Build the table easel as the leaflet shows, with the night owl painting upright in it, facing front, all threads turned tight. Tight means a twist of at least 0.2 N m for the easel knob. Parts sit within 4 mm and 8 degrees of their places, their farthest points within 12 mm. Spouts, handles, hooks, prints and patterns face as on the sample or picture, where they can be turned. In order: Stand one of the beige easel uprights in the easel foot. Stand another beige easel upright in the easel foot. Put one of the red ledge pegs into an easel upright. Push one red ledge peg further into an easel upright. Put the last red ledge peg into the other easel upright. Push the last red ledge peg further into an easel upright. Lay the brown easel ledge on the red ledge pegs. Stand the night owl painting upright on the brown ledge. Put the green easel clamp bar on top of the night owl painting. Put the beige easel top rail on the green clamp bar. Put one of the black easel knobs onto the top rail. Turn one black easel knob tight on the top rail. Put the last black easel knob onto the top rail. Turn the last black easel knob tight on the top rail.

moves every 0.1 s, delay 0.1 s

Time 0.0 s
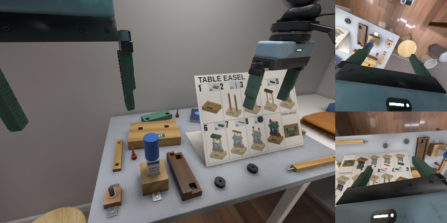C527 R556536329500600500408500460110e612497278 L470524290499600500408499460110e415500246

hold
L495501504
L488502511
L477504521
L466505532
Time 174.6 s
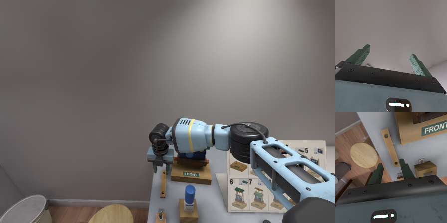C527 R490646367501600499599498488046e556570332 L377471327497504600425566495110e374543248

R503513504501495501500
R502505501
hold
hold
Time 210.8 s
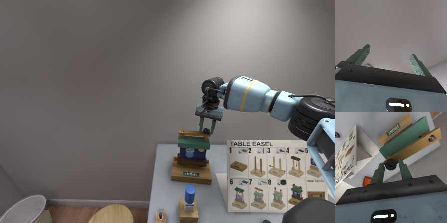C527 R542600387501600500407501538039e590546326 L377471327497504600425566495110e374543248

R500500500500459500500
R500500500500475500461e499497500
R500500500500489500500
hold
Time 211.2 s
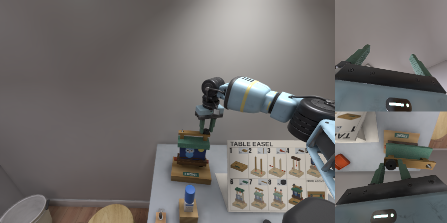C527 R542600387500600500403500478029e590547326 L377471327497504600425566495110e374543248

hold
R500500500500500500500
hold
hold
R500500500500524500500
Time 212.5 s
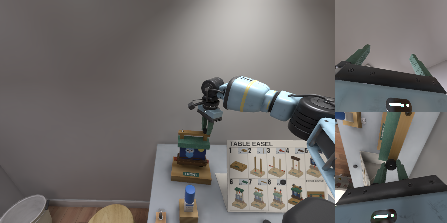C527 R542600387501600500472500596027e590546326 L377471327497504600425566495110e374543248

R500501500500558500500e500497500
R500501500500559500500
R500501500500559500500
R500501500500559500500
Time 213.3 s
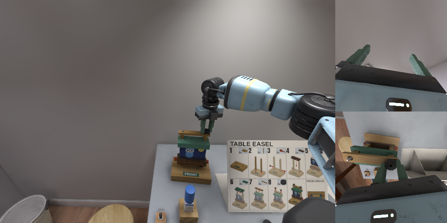C527 R542600387501600500599499512027e590545326 L377471327497504600425566495110e374543248

R500502501500558500500
R500502501500559500500
R500502500500559500500e500497499
R501502500500559500500
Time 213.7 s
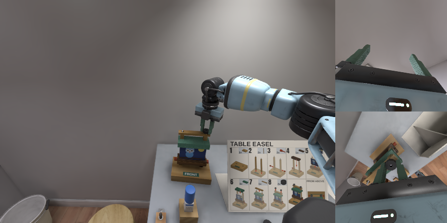C527 R542600387501600500573499432027e590544326 L377471327497504600425566495110e374543248

R501502500500559500500
R500502500500559500500
R500502500500558500500
R500502501500558500500
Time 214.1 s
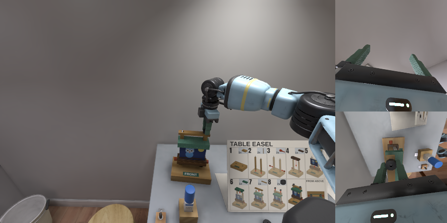C527 R542600387501600500495500400027e590544326 L377471327497504600425566495110e374543248

R500502501500555500500e499496500
R500502500500535500500
hold
R501502500500502500500
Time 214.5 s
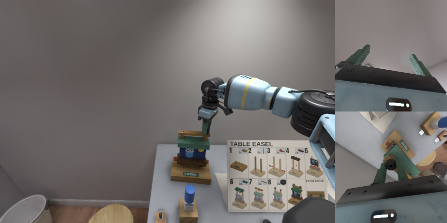C527 R542600387501600500437501422027e589542326 L377471327497504600425566495110e374543248

hold
R500502500500500500512
R500501500
R500500501500495500500
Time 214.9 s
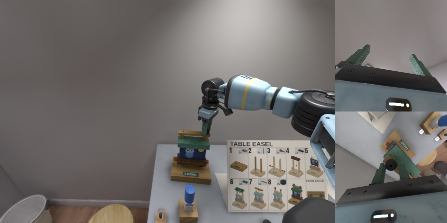C527 R542601387501600500436501423039e590542326 L377471327497504600425566495110e374543248

R500497501500477500500
R500498500500457500500
R500500500500448500500
R500501500500446500500
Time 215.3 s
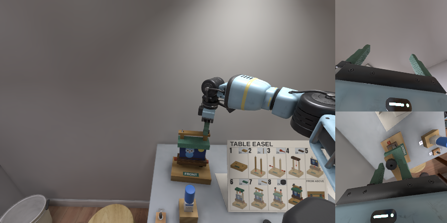C527 R542600387501600500474500403039e590543326 L377471327497504600425566495110e374543248

R500500500500445500500
R500500500500445500500e500499500
R500500500500446500500
R500500500500446500500
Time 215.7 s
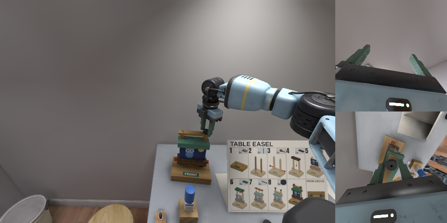C527 R543600387501600500552499415039e590544326 L377471327497504600425566495110e374543248

R500500500500445500500
R500500500500445500500
R500501500500445500500
R500500500500445500500e500499499
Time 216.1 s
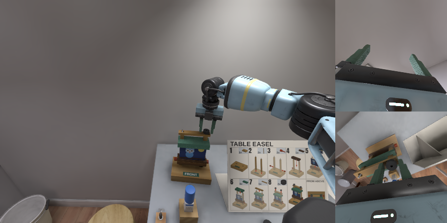C527 R542600387501600500598499479039e590544326 L377471327497504600425566495110e374543248

R500500500500445500500
R500499500501446500500
R500502500500445500500
R500500500500446500500
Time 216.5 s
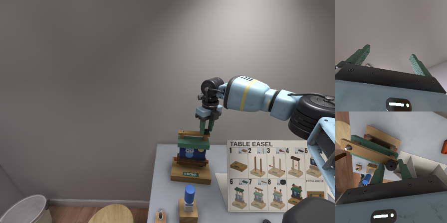C527 R542600387501600500582499557039e590545326 L377472327497504600425566495110e374543248

R500500500500446500500
R500500500500448500500e500498500
R500500500500461500500
R500500500500476500461
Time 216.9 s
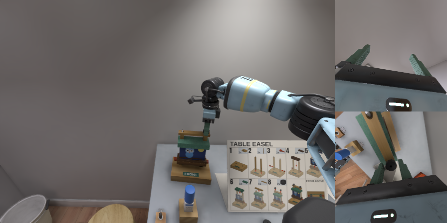C527 R542600387501600500520500598039e590546326 L377471327497504600425566495110e374543248

R500500500500489500500
hold
hold
hold
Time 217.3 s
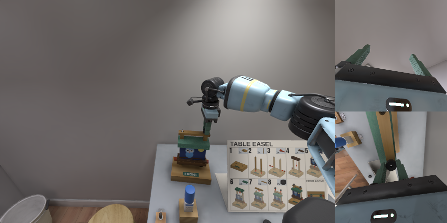C527 R542600387501600500505500600028e590545326 L377471327497504600425566495110e374543248

hold
R500502500500523500500
R500504500500546500500
R500504500500555500500
R501505500500556500500
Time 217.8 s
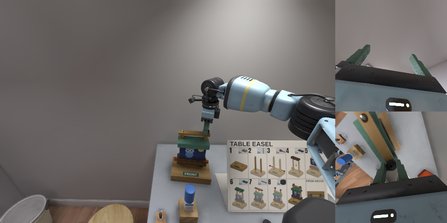C527 R542600387501600500546499589028e590546327 L377471327497504600425566495110e374543249

R501505500500556500500e500497500
R501505500500556500500
R500506500500556500500
R500506500500556500500
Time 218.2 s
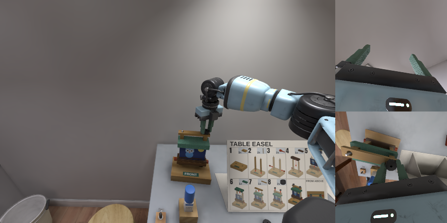C527 R542600387501600500597499526028e590545327 L377472327497504600425566495110e374543249

R500506500500557500500
R501506501500553500500
R501506501500534500500
R500506500500513500500
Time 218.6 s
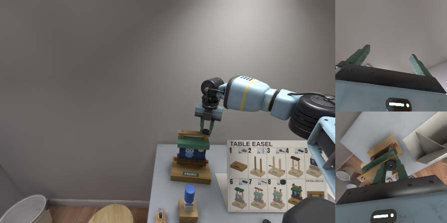C527 R542600388501600500587499451028e590545327 L377472327497504600425566495110e374543249

R500506500
hold
R500506501500503500500
R500506500500516500500
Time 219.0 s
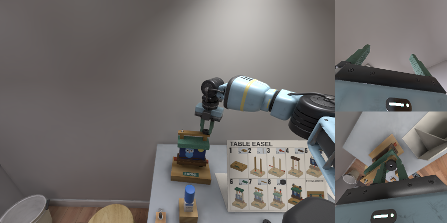C527 R542600387501600500585499447028e590545327 L377471327497504600425566495110e374543249

R500506500500531500500
R500506500500539500500e500498500
R500506501500538500500e499497500
R500506501500525500500
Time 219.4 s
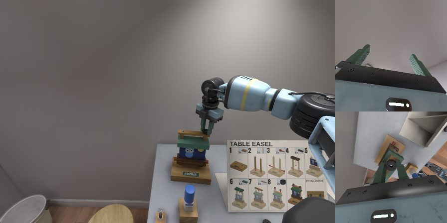C527 R542600387501600500554500416028e590544327 L377471327497504600425566495110e374543249

hold
hold
hold
R499506501500510500500
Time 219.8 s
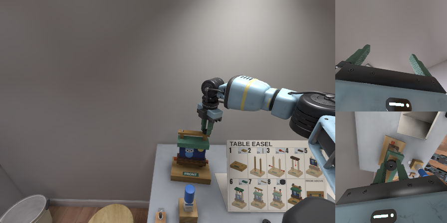C527 R542600388501600500541500409028e590544327 L377472327497504600425566495110e374543249

R499506501500518500500
R499506500500514500500
hold
hold
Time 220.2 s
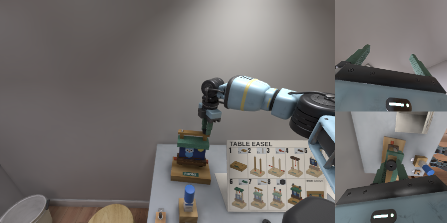C527 R542600388500600500527500404028e589544327 L377471327497504600425566495110e374543249

R499504501500501500500
R499502501500500500500
hold
R499502500500500500500
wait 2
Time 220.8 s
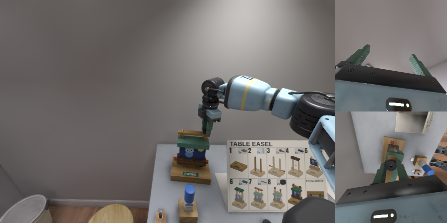C527 R542600387500600500527500404028e590544326 L377471327497504600425566495110e374543248

R499502500500500500512
hold
hold
hold
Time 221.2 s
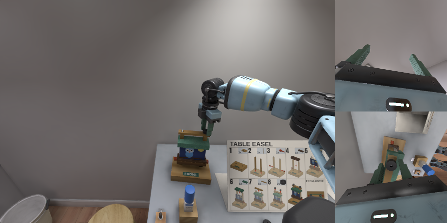C527 R542601387500600500527500404040e590544326 L377471327497504600425566495110e374543248

R500500500
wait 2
R500496500
R501489500
R502481497500496499500
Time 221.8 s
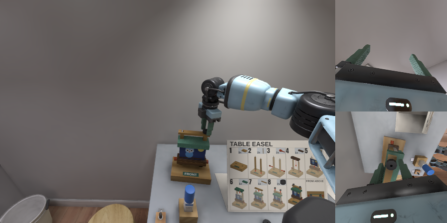C527 R542599387501600500527500404040e590544326 L377471327497504600425566495110e374543248

R504478492500490499500
R508482483500482499500
R513488476499475498500
R516497472499470497500
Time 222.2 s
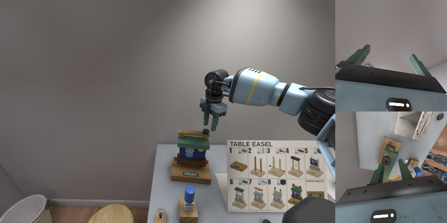C527 R545591382502600500546499411040e593541324 L377471327497504600425566495110e374543248

R516503469499468498500
R517509467498468498500
R518513466498468498510
R518518466498469499500
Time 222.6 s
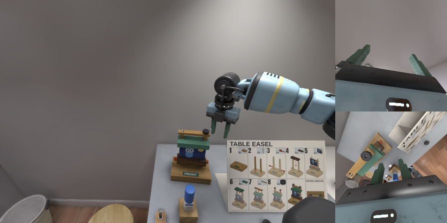C527 R552593369505600500581496442040e605543317 L377471327497504600425566495110e374543248

R519522465498469500500
R520525465498468500500
R521528466498468500500
R521532467498468500500
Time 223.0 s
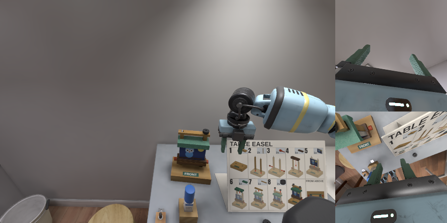C527 R560602354506600500599494485050e617548307 L377471327497504600425566495110e374543248

R522534467498468500500
R524537469498468501500
R525538471498468501500
R526541472498468501500
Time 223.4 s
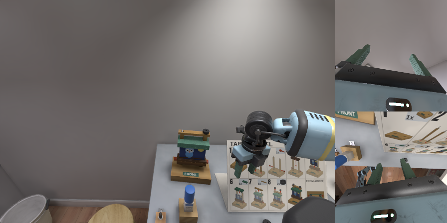C527 R570617340505600500594495532050e627554294 L377471327497504600425566495110e374543248

R526542473499468501500e516511465 Le500500501
R528543476499468502500e514511466
R528544479499468502500
R530544481500469502500
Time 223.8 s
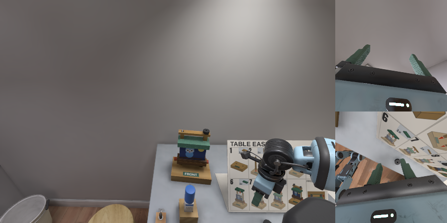C527 R582635329503600500569498572050e634558279 L377471327497504600425566495110e374543248

R528542484500471502500
R522532489500478502500
R515521494500486501500
R507510498500493501500
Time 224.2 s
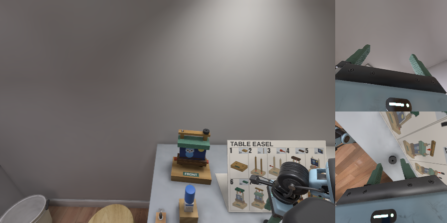C527 R593651323500600500538500593050e637558272 L377471327497504600425566495110e374543248

R502503500
R500500500
hold
hold
R501505500
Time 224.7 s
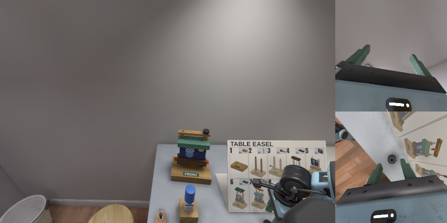C527 R594653322500600500534500594050e637558271 L377471327497504600425566495110e374543248

R502510500500499499500
R503516501
R503519501
R502519500e494497516
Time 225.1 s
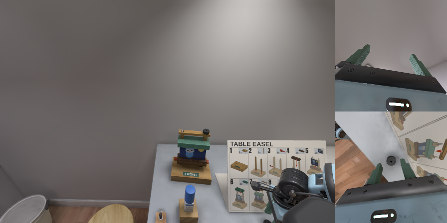C527 R595658322501600500533500594050e636558274 L377471327497504600425566495110e374543248

R501515500
R500512500
R500508501
R500504500
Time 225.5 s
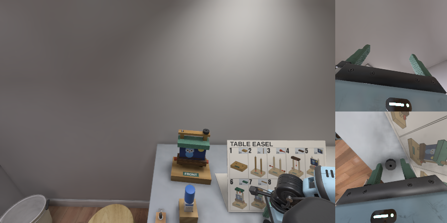C527 R595664323500600500533500594050e634558280 L377471327497504600425566495110e374543248

hold
hold
hold
R500500500500500500460
R500500500500500500460
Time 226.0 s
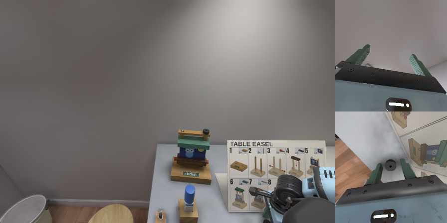C527 R596665322500600500533500594050e634558280 L377471327497504600425566495110e374543248

R500500500500500500460
R500500500500500500468
hold
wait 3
R500495500
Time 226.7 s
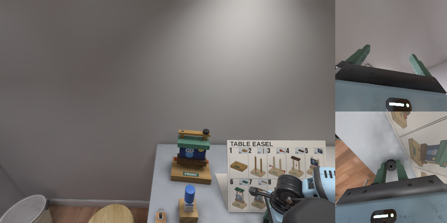C527 R596665322500600500533500594027e634558280 L377471327497504600425566495110e374543248

R499488500500499500500
R496476502500497501500
R491465506499494502500
R479459513497486503500
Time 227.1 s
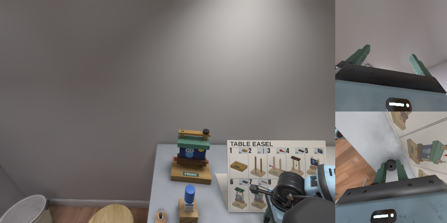C527 R595660323500600500531500595027e635557277 L377471327497504600425566495110e374543248

R467457520496477505500
R460457525496472506500
R458457527497469506500
R456457528498468507500
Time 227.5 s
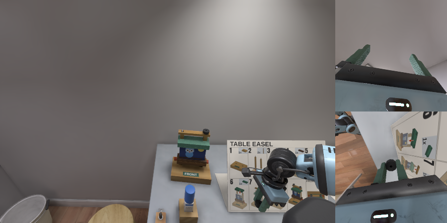C527 R582641331494600494502506600027e634556281 L377471327497504600425566495110e374543248

R457458529499468507500
R458459529501467507500
R459459530502467506500e474491538
R460462531503467505500e470488538
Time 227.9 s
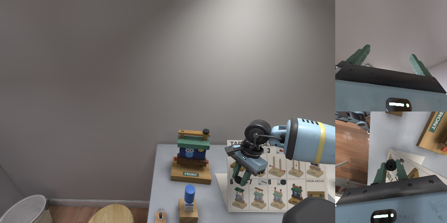C527 R564623343488599488454505589027e625556297 L377471327497504600425566495110e374543248

R461463532504467505500e467487537
R461468532505467504500
R463471534506467503500
R463473536507467502500
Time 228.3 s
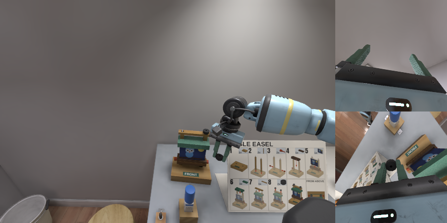C527 R547607357487598487418497557027e612551313 L377472327497504600425566495110e374543248

R464477537507467501500
R464482538507467499500
R464486539508467498500e449489523
R466491540508468497500e447490519
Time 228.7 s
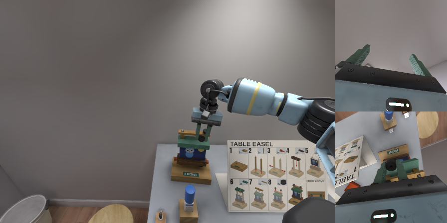C527 R531597373491599490401492510027e592546325 L377471327497504600425566495110e374543248

R469495539508471496500e447494515
R476499531506477497500e456497510
R485501521505485497500
R494501511503492498500
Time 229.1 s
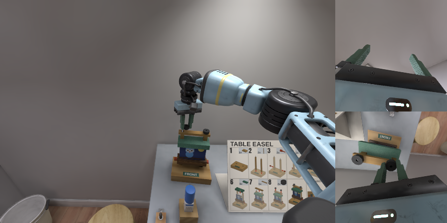C527 R518594388499600497405498468027e570543332 L377471327497504600425566495110e375543248

R499501504
hold
hold
hold
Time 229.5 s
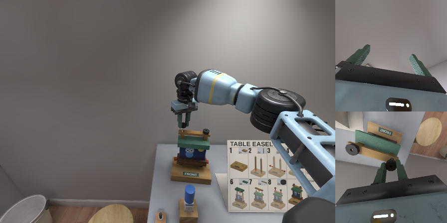C527 R516595391500600500408500461027e566543333 L377471327497504600425566495110e374543248

R499503500
R499505500
R499507501
R498508501
R499508500
